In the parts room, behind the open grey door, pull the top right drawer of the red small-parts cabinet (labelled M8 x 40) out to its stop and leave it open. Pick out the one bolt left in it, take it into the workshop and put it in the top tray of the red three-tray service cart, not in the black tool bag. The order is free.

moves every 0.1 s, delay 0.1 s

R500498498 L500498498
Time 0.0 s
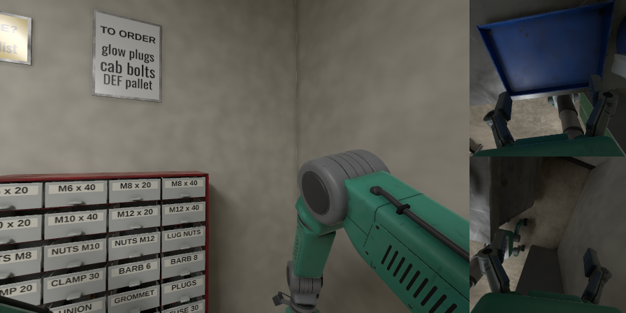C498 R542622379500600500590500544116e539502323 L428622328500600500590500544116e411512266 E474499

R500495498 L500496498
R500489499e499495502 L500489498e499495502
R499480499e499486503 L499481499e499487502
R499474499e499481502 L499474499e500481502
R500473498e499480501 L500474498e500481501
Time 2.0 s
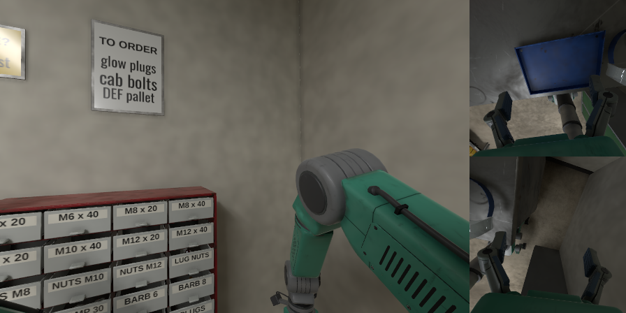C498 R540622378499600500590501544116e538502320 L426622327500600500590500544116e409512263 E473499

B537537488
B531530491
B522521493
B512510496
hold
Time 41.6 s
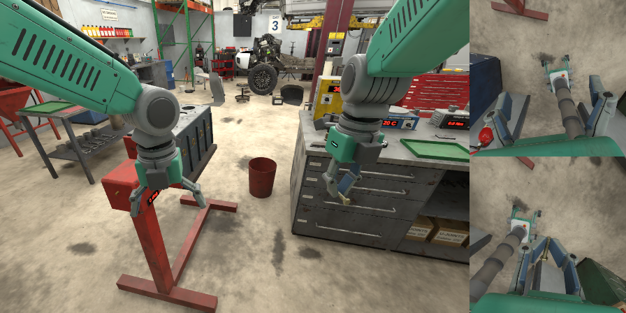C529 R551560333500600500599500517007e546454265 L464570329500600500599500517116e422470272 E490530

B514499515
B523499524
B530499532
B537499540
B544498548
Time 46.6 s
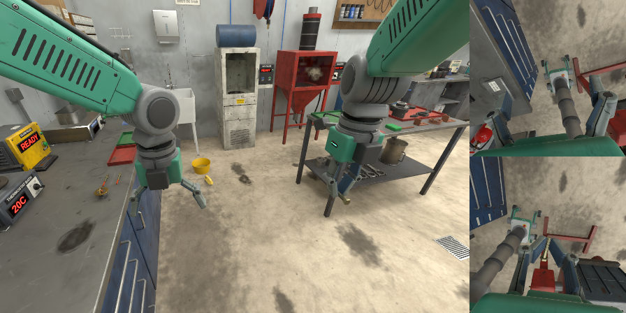C529 R551560333500600500599500517007e546454261 L464571329500600500599500517116e422470268 E490530

B576500504
B575500504
B574500504
B573500504
B572500504
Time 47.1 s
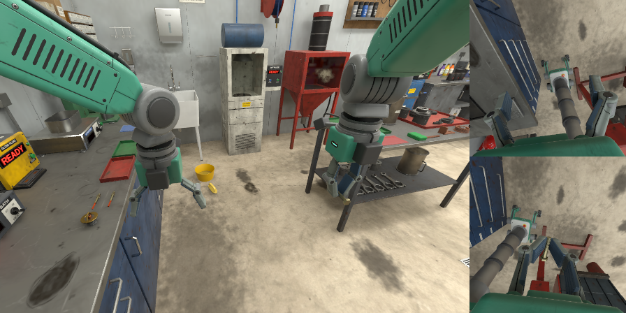C529 R551560333500600500599500517007e546454265 L464571329500600500599500517116e422470271 E490530

B570500505
B567500504
B565500504
B563500504
B559499504
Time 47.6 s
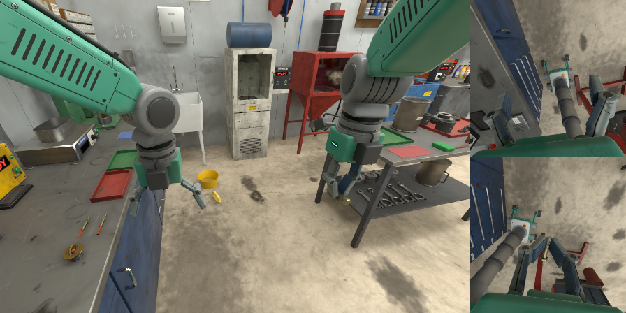C529 R551560333500600500599500517007e546454265 L464571329500600500599500517116e421470271 E490530

B556499503
B553500503
B550500503
B545500502
B541500502
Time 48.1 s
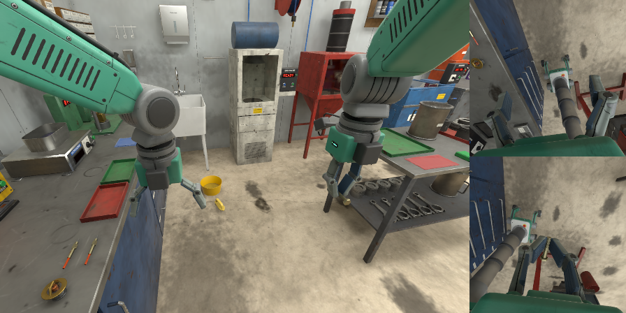C529 R551560333500600500599500517007e546454262 L464571329500600500599500517116e422470269 E490530

B537500502
B532500502
B528500502
B523500502
B518500501
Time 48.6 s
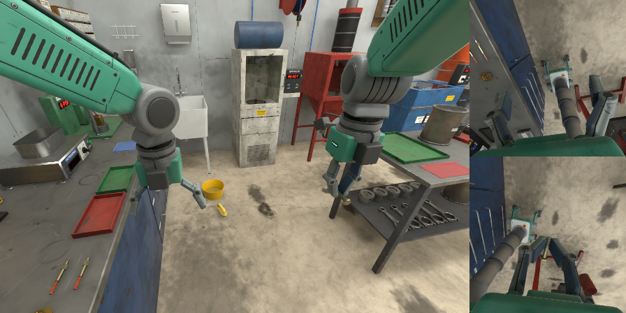C529 R551560333500600500599500517007e546454264 L464571329500600500599500517116e422469271 E490530

B513500500
B508500500
hold
B502498499
B504496496
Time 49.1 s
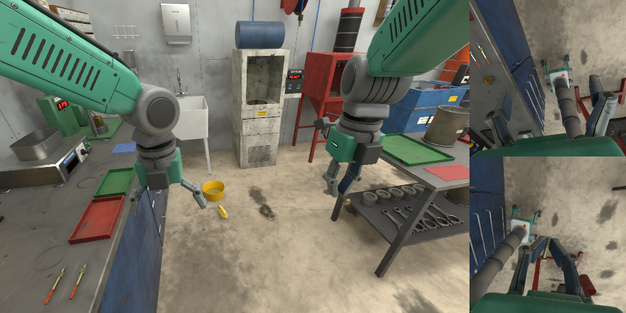C529 R551560333500600500599500517007e546454265 L464571329500600500599500517116e422469271 E490530

B507494493
B510491490
B513488487
B516485484
B519483481
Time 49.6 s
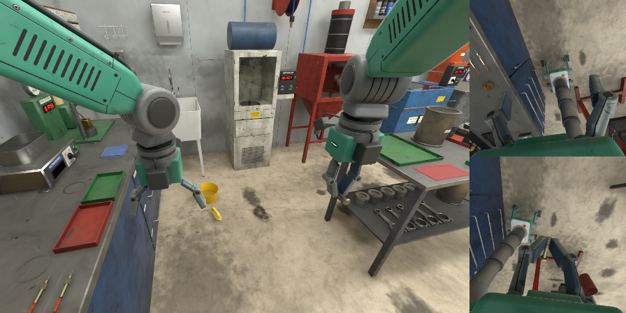C529 R551560333501600500599499517007e547454266 L464571330500600500599500517116e423470272 E490530

B522481478
B525478475
B527476473
B530473470
B532471467
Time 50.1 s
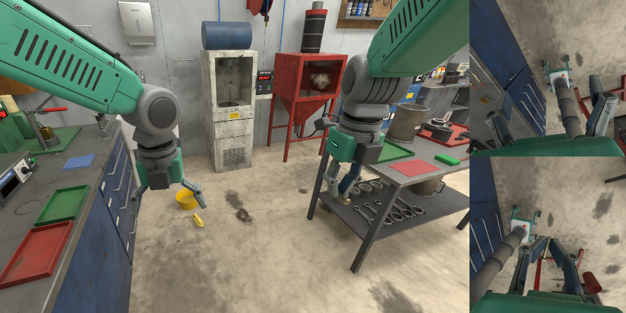C529 R552560333500600500599500516007e547454266 L464571330500600500599500517116e423470272 E490530

B535469465
B537467463
B539464460
B541462458
B542460456
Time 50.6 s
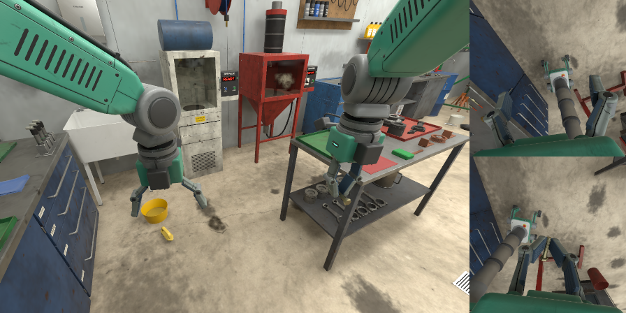C529 R552560333500600500599500517007e545454264 L464571330500600500599500517116e421470268 E490530

B544459454
B546457453
B548456451
B549454449
B550453448
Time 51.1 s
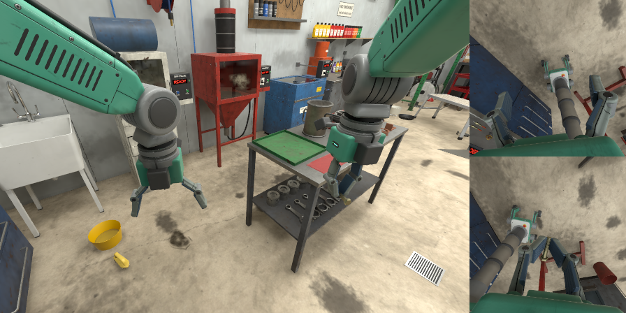C529 R552560333500600500599500516007e545454263 L464571329500600500599500517116e420470267 E490530

B552451447
B553450445
B553449445
B554449444
B555448443
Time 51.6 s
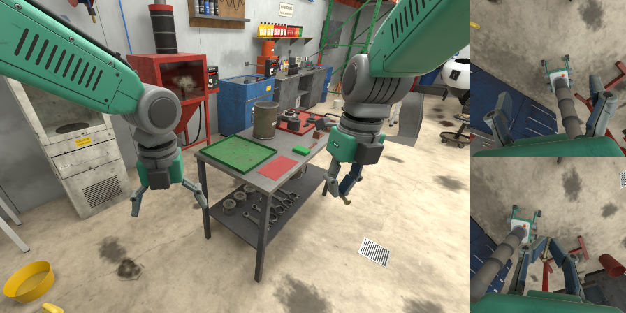C529 R552560333500600500599500517007e544454263 L465571329500600500599500517116e420470266 E490530

B555448443
B555448443
B555448443
B555447442
B555447442
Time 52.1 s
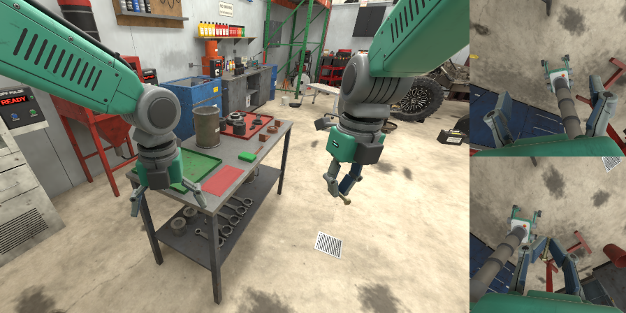C529 R552560333500600500599500516007e544454262 L464571329500600500599500517116e420470266 E490530

B555448443
B555449444
B554449444
B553450445
B552451446
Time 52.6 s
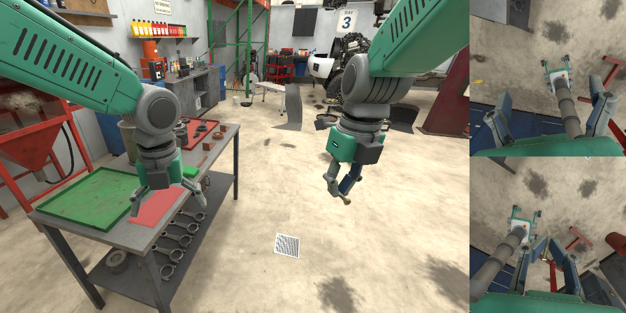C529 R552560333500600500599500516007e544454262 L464571329500600500599500517116e419470266 E490530

B551452448
B550453448
B548455450
B547456451
B546457453
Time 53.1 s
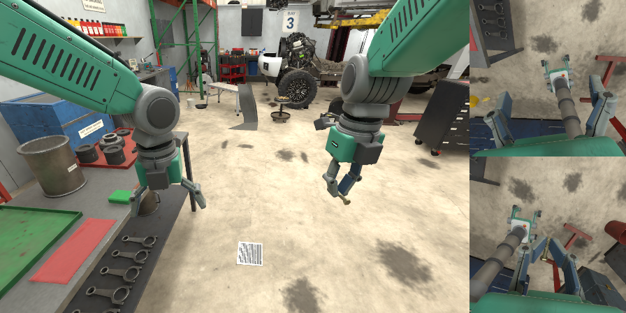C529 R551560333500600500599500516007e546454264 L464571329500600500599500517116e422470271 E490530

B544459455
B542461457
B539463459
B538465461
B536468464
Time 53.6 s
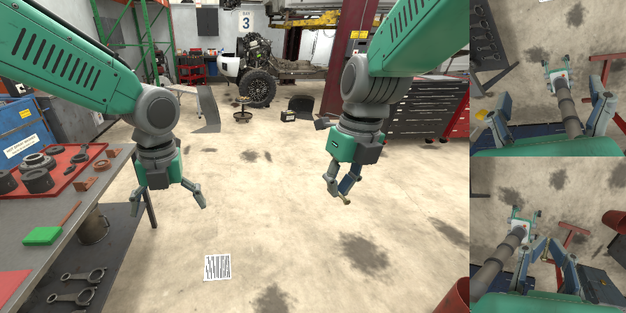C529 R551560333500600500599500517007e544454263 L464571329500600500599500517116e419470268 E490530

B533470466
B531472468
B529474471
B526477474
B523479476
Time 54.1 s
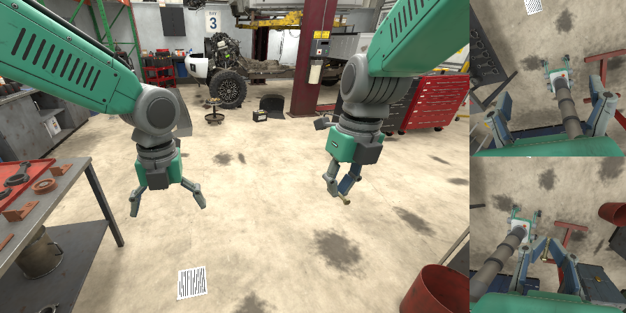C529 R551560333500600500599500517007e544454263 L464571329500600500599500517116e420470269 E490530

B520482479
B518484482
B515487485
B512489488
B509492491
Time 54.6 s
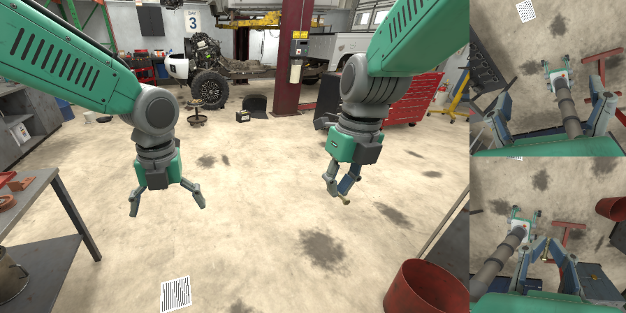C529 R551560333500600500599500516007e544454264 L463571329500600500599500517116e420469270 E490530

B506495494
B503498497
hold
hold
hold
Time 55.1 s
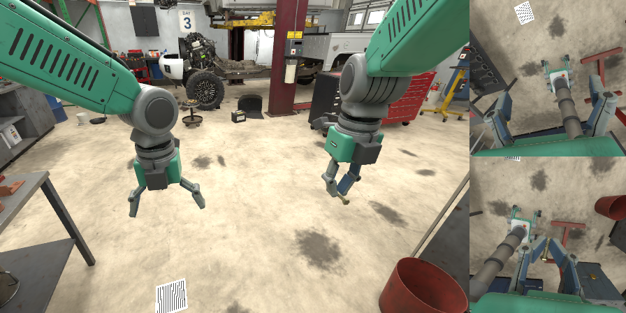C529 R551560333500600500599500517007e545454265 L463570329500600500599500517116e420470271 E490530

hold
hold
hold
hold
hold
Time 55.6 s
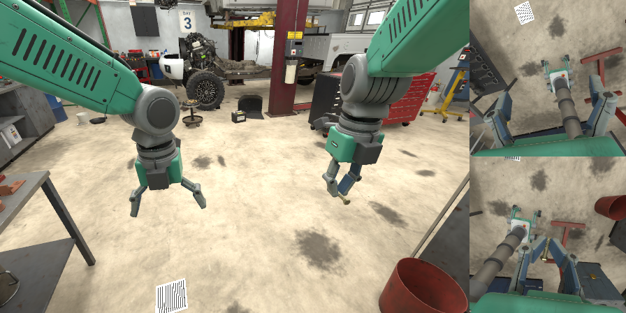C529 R551560333500600500599500517007e546454265 L464571329500600500599500517116e422470272 E490530

hold
hold
B502500500
B506500499
B511500499
B515500499
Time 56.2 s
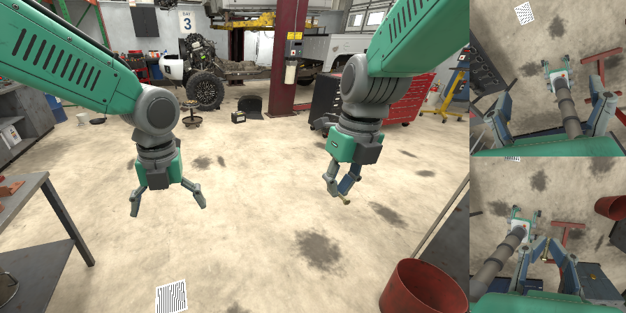C529 R551560333500600500599500517007e546454265 L464570330500600500599500517116e422470272 E490530

B519500498
B523500497
B527500497
B531499497
B535499497
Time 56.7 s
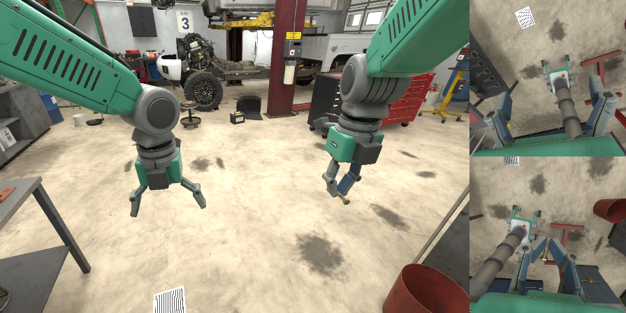C529 R551560333500600500599500517007e546454266 L464571330500600500599500517116e421470272 E490530

B539500496
B542500496
B545499495
B548499495
B552499495
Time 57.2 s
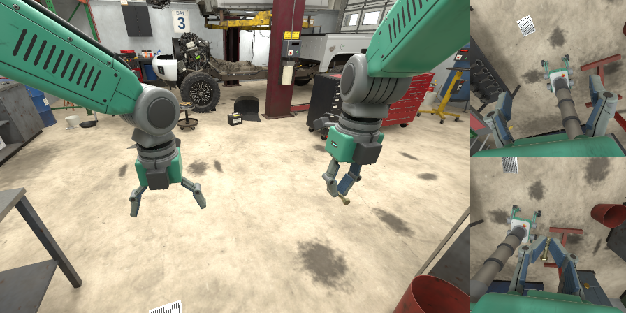C529 R551560333500600500599500517007e546454263 L464571330500600500599500517116e422470269 E490530

B555499495
B558499494
B561500493
B563500493
B565499494
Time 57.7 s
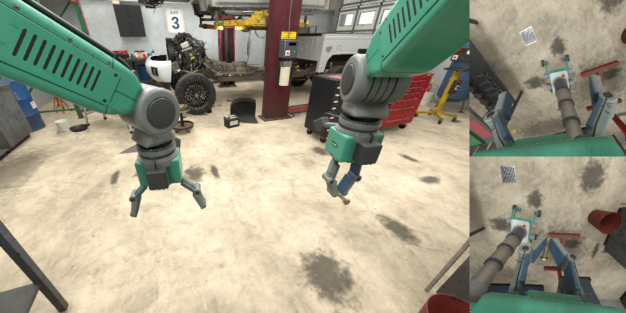C529 R551560333500600500599500517007e546454262 L464570330500600500599500517116e422470268 E490530

B567499494
B570499493
B571499492
B572498492
B573499493
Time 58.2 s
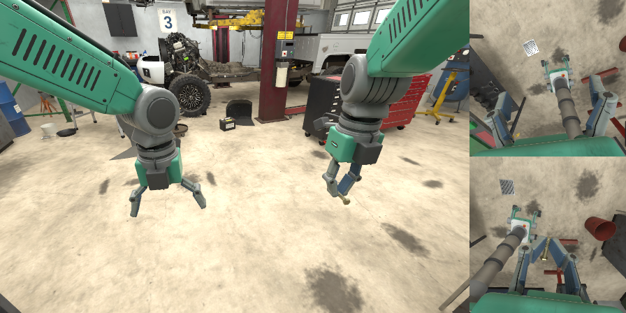C529 R551560333500600500599500517007e546454262 L464571329500600500599500517116e422470268 E490530

B575499493
B576499492
B576499492
B576499492
B576499492
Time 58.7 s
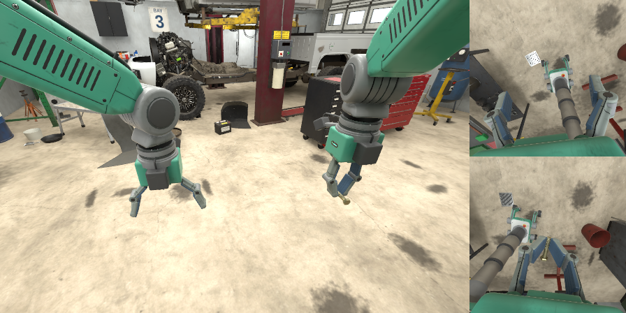C529 R551560333500600500599500517007e546454265 L464571329500600500599500517116e422470272 E490530

B576498492
B576499493
B576499493
B574499492
B573499492
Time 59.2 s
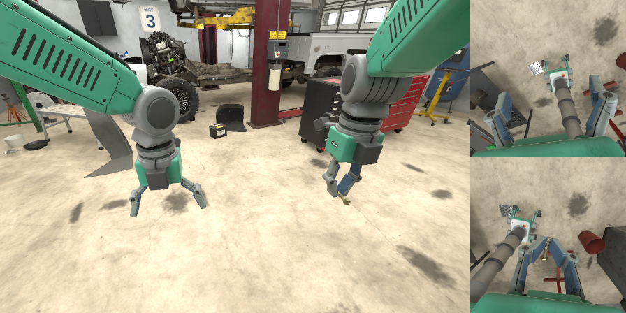C529 R551560333500600500599500517007e546454261 L464571329500600500599500517116e422470267 E490530

B571499493
B570499493
B568499493
B566499493
B564499494
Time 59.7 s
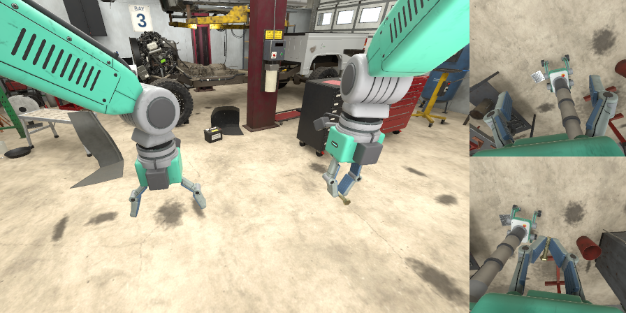C529 R551560333500600500599500517007e546454261 L464571329500600500599500517116e422470268 E490530

B562499494
B559499494
B556499494
B554499494
B551499495
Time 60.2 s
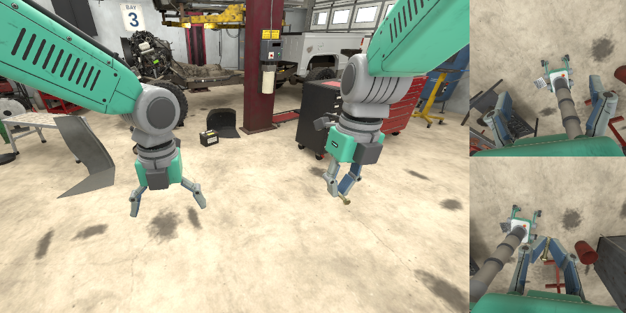C529 R551560333500600500599500517007e546454265 L464571329500600500599500517116e422470271 E490530

B547500496
B543500496
B540500496
B536499496
B533499496
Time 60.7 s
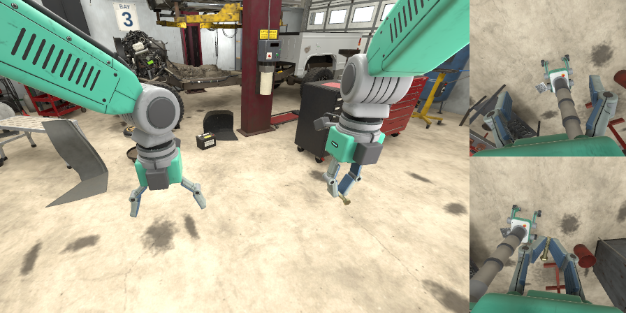C529 R551560333500600500599500517007e546454263 L464571329500600500599500517116e422470269 E490530

B529500497
B525500498
B521500498
B517500498
B513500498
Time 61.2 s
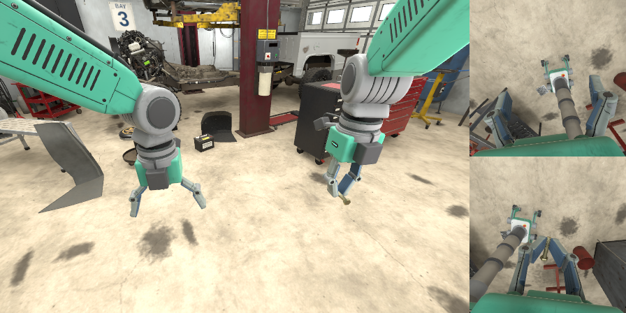C529 R551560333500600500599500517007e546454264 L464571329500600500599500517116e422470270 E490530

B508500499
B504500500
hold
B504500500
B508500500
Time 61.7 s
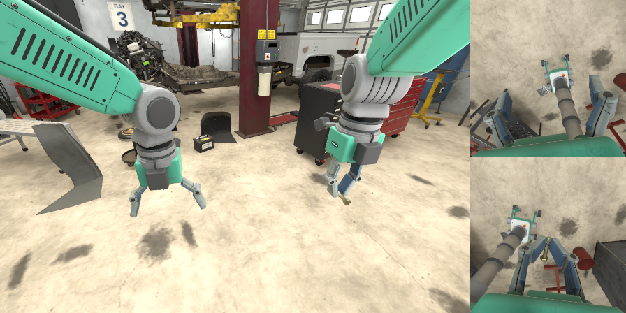C529 R551560333500600500599500517007e546454265 L464570329500600500599500517116e422470271 E490530

B512500500
B516500501
B521500501
B525500501
B528500501
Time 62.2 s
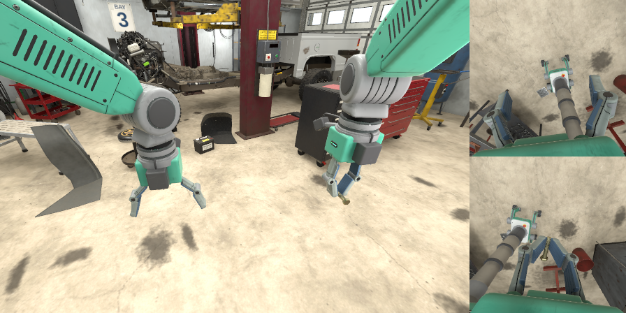C529 R551560333500600500599500517007e546454264 L464571330500600500599500517116e422470271 E490530

B532500501
B536500501
B539500501
B542500501
B546500501
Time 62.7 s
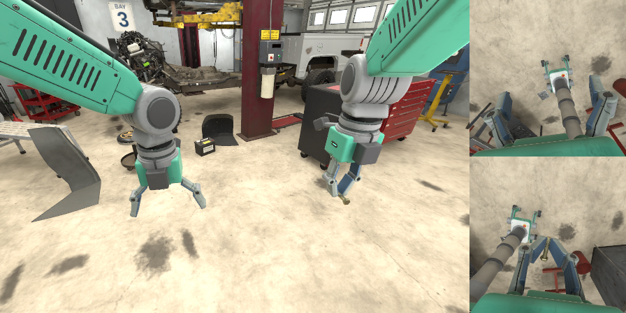C529 R551560333500600500599500517007e546454263 L464571330500600500599500517116e422470270 E490530

B549500502
B552500502
B555500502
B558500502
B560500502
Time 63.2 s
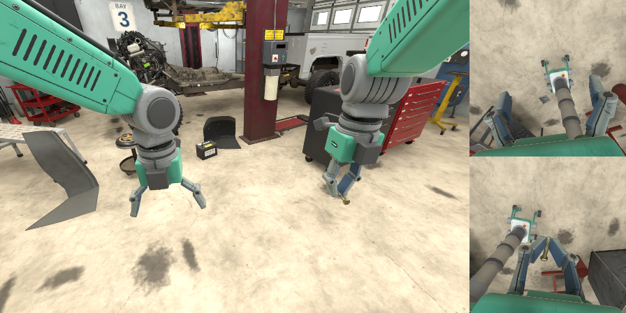C529 R551560333500600500599500517007e546454262 L464570330500600500599500517116e422470269 E490530

B563500502
B566500502
B567500502
B569500502
B571500502
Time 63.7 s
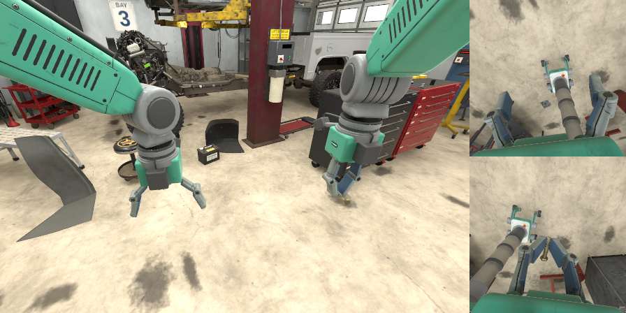C529 R551560333500600500599500517007e546454261 L464571329500600500599500517116e422470268 E490530

B572500502
B573500502
B574500502
B575500503
B576500503
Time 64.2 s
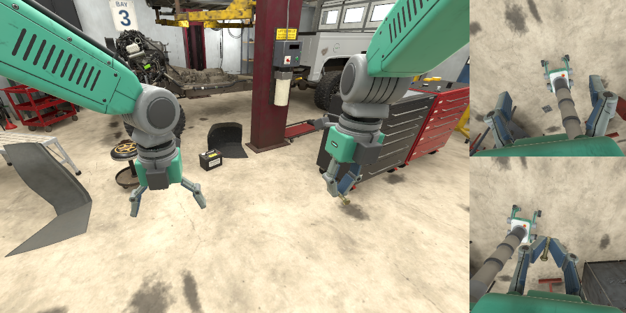C529 R551560333500600500599500517007e546454265 L464571329500600500599500517116e421470272 E490530

B576500502
B576500502
B577500502
B576500503
B576501503
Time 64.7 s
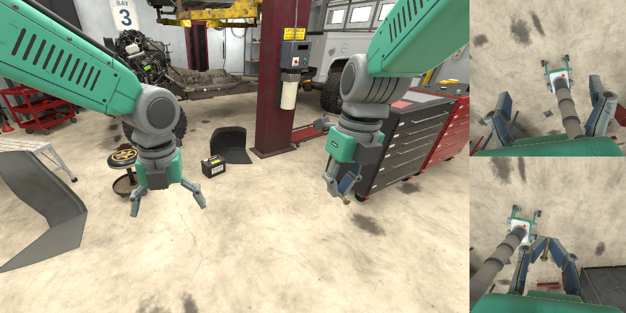C529 R551560333500600500599500517007e546454261 L464571329500600500599500517116e422470268 E490530

B574501502
B573500502
B573500502
B571500502
B570500502
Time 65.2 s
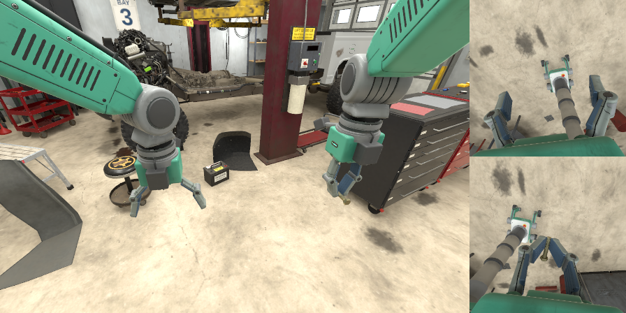C529 R551560333500600500599500517007e547454261 L464571329500600500599500517116e422470268 E490530

B568500503
B566500502
B564500502
B562500502
B559500502
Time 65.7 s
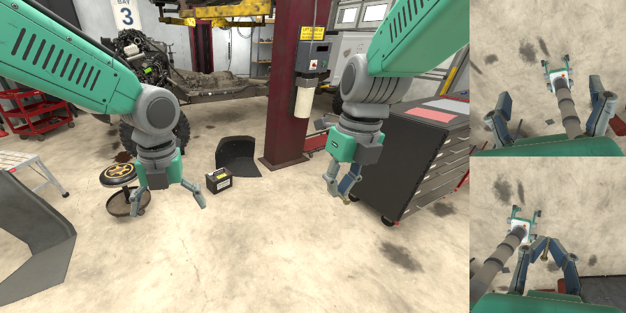C529 R551560333500600500599500517007e546454261 L464571329500600500599500517116e422470268 E490530

B556500502
B554500502
B551500501
B547500501
B544500501
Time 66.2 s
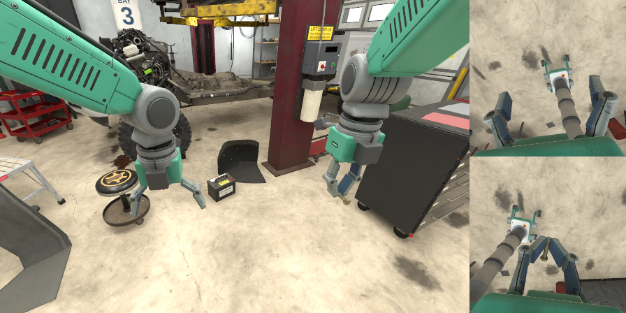C529 R551560333500600500599500517007e546454262 L464571329500600500599500517116e422470269 E490530

B541500502
B537500502
B533500501
B530500500
B526500501
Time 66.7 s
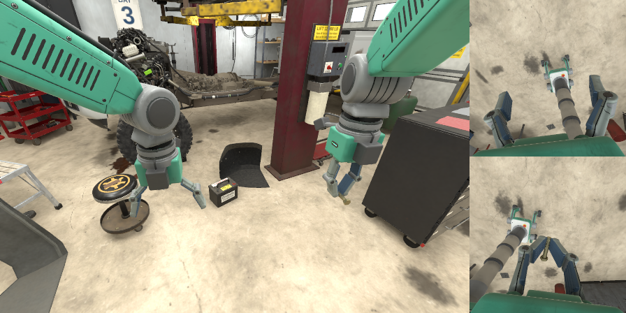C529 R551560333500600500599500517007e546454264 L464571329500600500599500517116e422470271 E490530

B522500501
B518500501
B514500500
B511500500
B506500500
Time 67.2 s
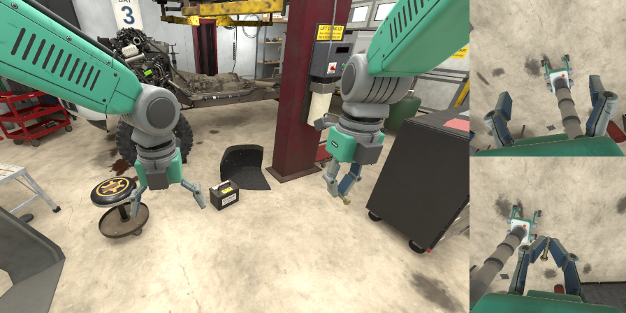C529 R551560333500600500599500517007e546454264 L464571329500600500599500517116e422470271 E490530

B503500500
B503500501
B507500501
B511500502
B516500503
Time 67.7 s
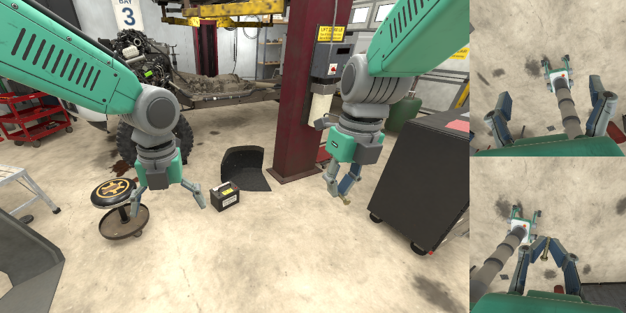C529 R551560333500600500599500517007e546454265 L464570330500600500599500517116e421470272 E490530

B521500503
B527500504
B531500505
B535500505
B539500506
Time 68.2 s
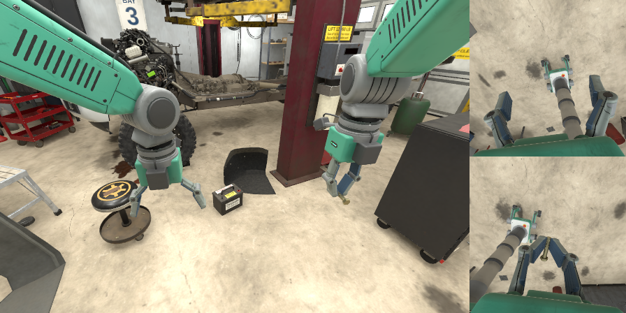C529 R551560333500600500599500517007e546454264 L464571330500600500599500517116e422470270 E490530

B543500507
B546500507
B550500508
B554500508
B557499509
